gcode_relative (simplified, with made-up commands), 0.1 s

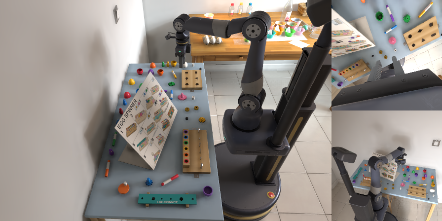R 413 -175 283, 0 1 -100, -22 -98 -1, 33. Base. Camera 407 874 957, 8 -71 -70, -100 -6 -5

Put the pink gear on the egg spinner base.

G91 G1 X-0.2 Y-4.6 Z-25.2 A0.1 B-0.5 C-1.5 S27.8
